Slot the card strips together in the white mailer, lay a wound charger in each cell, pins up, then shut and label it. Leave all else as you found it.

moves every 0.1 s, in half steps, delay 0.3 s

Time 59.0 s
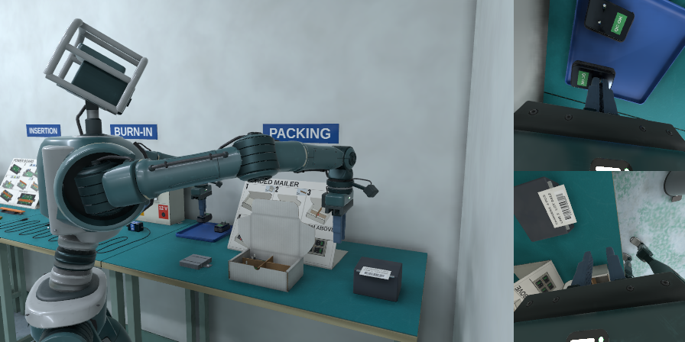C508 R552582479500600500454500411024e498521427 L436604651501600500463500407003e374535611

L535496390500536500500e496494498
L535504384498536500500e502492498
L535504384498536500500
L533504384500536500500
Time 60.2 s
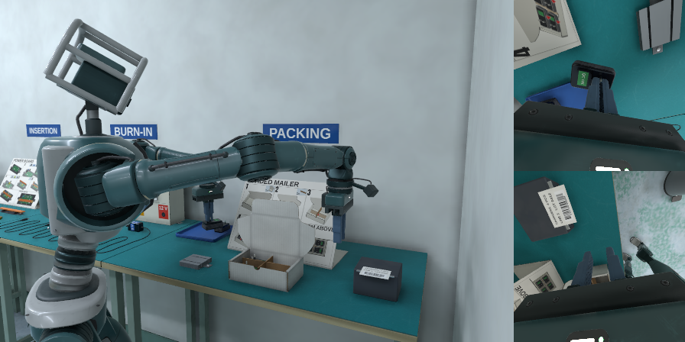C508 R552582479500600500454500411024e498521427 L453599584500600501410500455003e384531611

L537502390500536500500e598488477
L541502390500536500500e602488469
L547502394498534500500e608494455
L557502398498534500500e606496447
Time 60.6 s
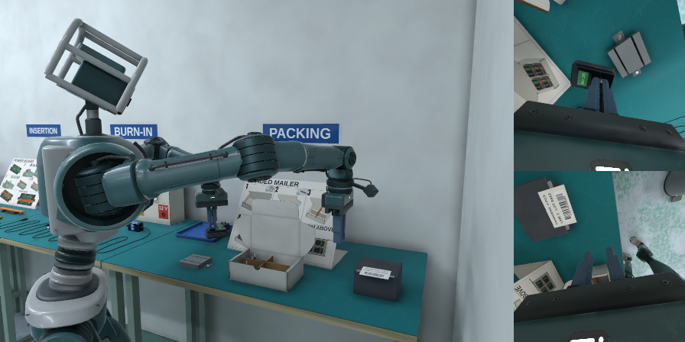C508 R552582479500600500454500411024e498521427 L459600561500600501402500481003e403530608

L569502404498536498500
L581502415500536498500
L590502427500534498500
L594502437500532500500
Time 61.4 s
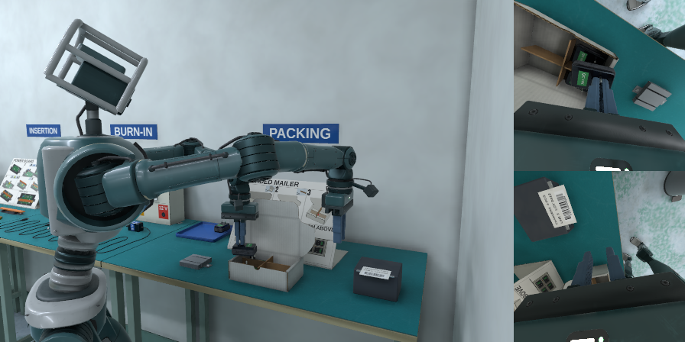C508 R552582479500600500454500411024e498521427 L490601525499600501404499529003e442531580

L556500474500516498500
L530500490500508498500
L512500498
hold
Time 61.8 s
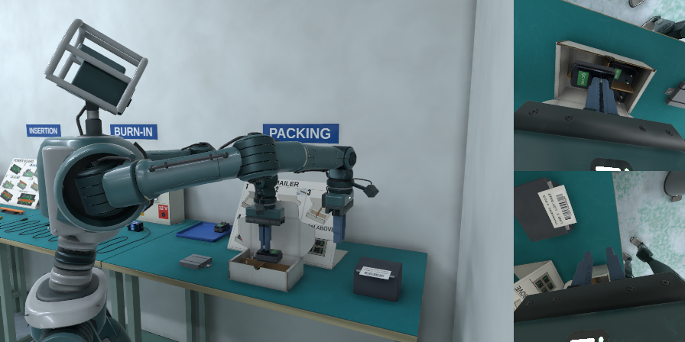C508 R552582478500600500454500411024e498521427 L506601515499600500411499545003e451534564

hold
L502516500
L506536498
L504554498
L502560502
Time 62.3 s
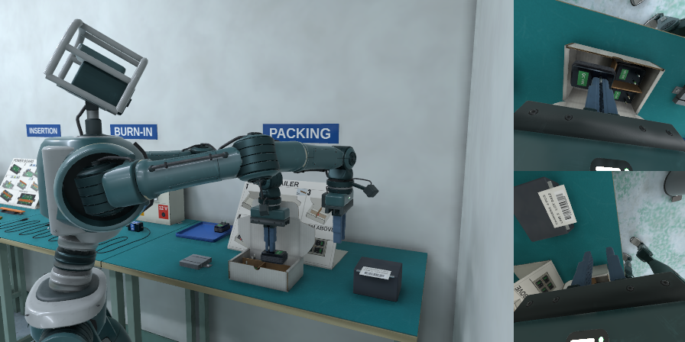C508 R552582479500600500454500411024e498521427 L508601515500600500411500546003e452535563

L500554502
L502540502
L502528500
L500520500
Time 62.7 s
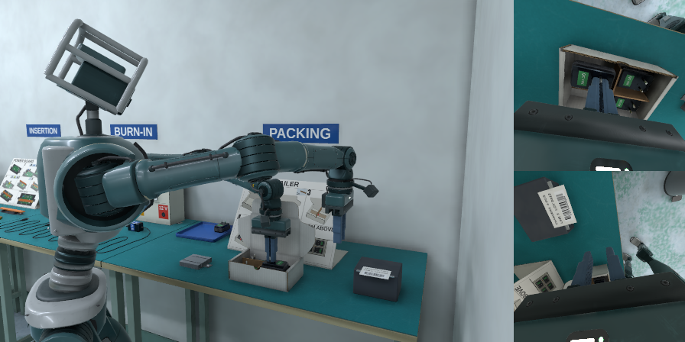C508 R552582479500600500454500411024e498521427 L509613515499600500411499547003e453541561

L500510500
hold
hold
L500500500498500500515
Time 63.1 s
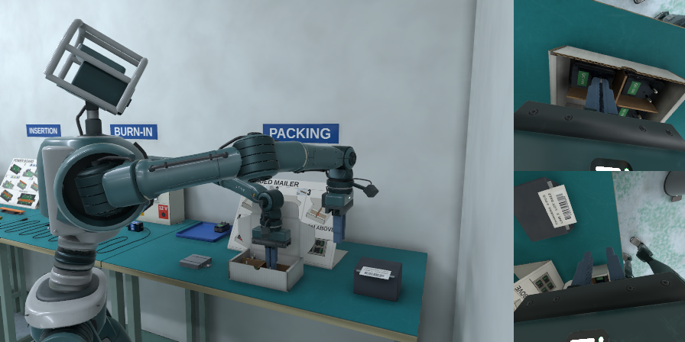C508 R552582479500600500454500411024e498521427 L509618515500600500411499547003e453544560

hold
hold
hold
L500496500
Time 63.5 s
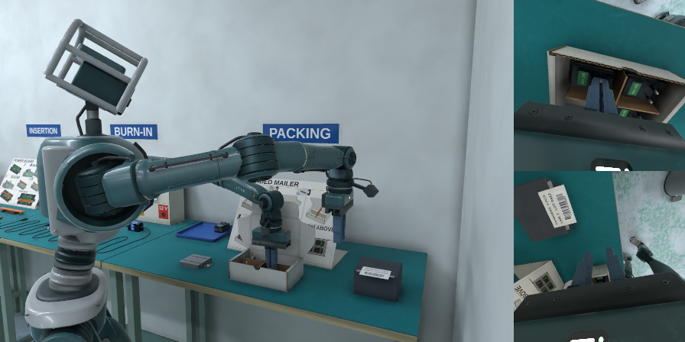C508 R552582479500600500454500411024e498521427 L509618515500600500411500547012e452544560

L500480500
L498458500500498500504
L490434506500492500500
L478420514500482500500
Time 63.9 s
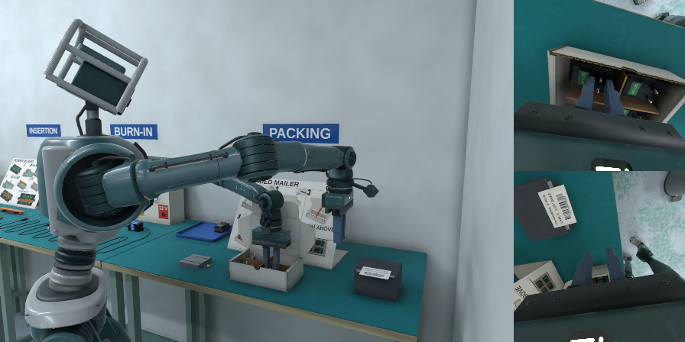C508 R552582479500600500454500411024e498521427 L509617515500600500412500547018e452543561

L456434530498458500500
L432462546496436500500e453460582
L420482553494426500500e443474588
L416488555494422500500e435478586
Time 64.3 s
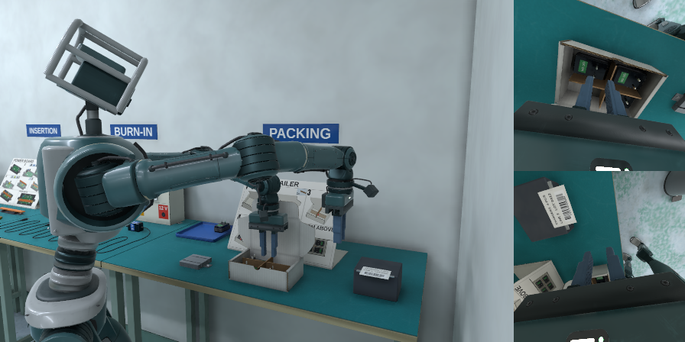C508 R552582478500600501454500411024e498521427 L504603518501600499405501532022e449535568

L420490553494422500500
L422490555494422500500
L430492560494422500500
L438494564492424502500
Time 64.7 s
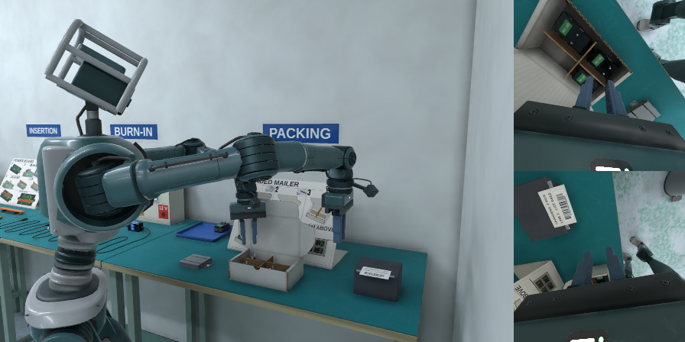C508 R552582479500600500454500411024e498521427 L488599529504600497402503478022e437530586

L448494568492422502500
L458496572492422502500
L468498576490424502500
L473500578490424502500e424502534
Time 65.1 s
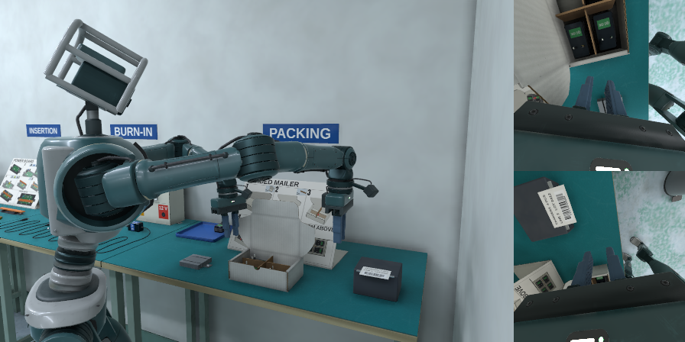C508 R552582479500600500454500411024e498521427 L474598542507600495429501430022e421529599

L479500580490424502500e426500528
L481498580490422502500
L483500582488422502500
L485500584488424502500
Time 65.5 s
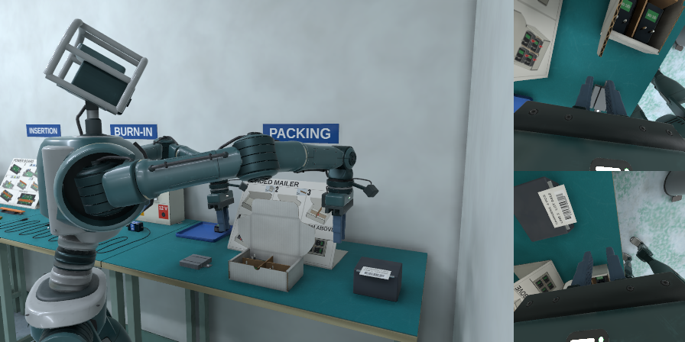C508 R552582479500600501454500411024e498521427 L469597558510599493476496403022e405529607

L489502584488426502500
L491502584486424504500
L493502584486424504500
L495504586486426504500
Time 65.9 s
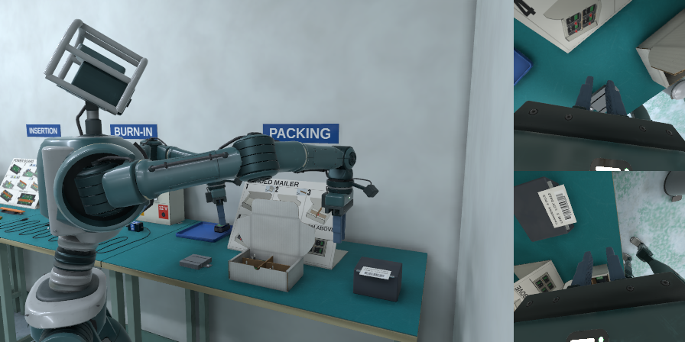C508 R552582479500600500454500411024e498521427 L466597575514599491532487406022e391532611

L497504586484426502500e472500500
L497504588484424502500
L495504588484426504500
L493508588484424504500
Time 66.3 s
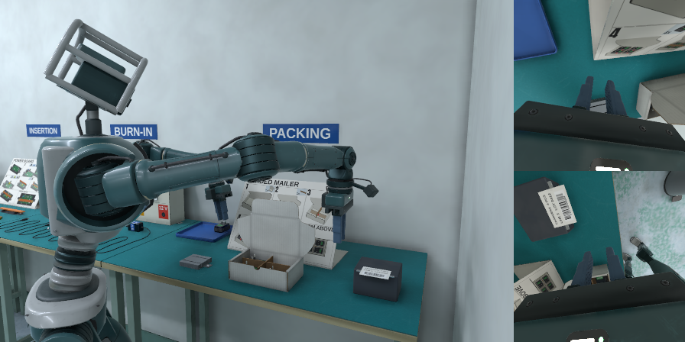C508 R552582478500600500454500411024e498521427 L465598593516598489576480438022e383533611

L493510586482424504500
L491510584482426504500
L489512584480426506500
L487514584480426506500
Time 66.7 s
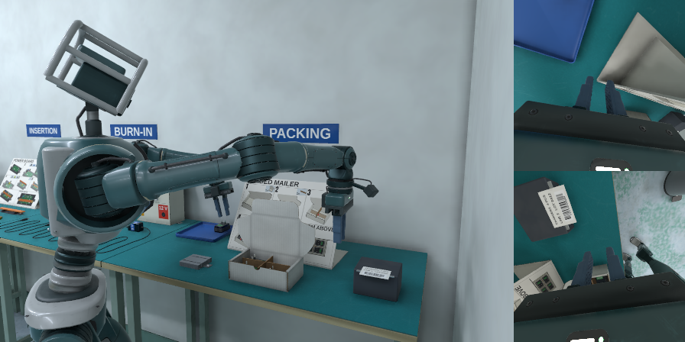C508 R552582479500600500454500411024e498522427 L464600611520597488597479490022e379534612

L487516582480428506500
L487516582480426506500e516502500
L487516582478428506500e520500500
L487516580480430504500e524504500
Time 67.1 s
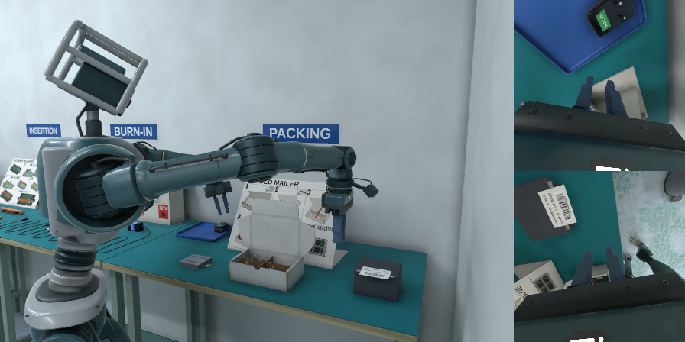C508 R552582479500600500454500411024e498522427 L462602628523596486589485544022e380536612

L490514566484442504500
L492510546488458504500
L496504524494478502500
hold
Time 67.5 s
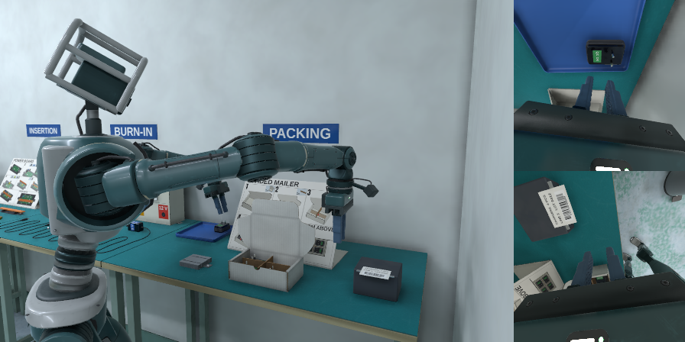C508 R552582479500600500454500411024e498521427 L460606644526595485557498582022e385537611

L500500502
hold
hold
hold
hold
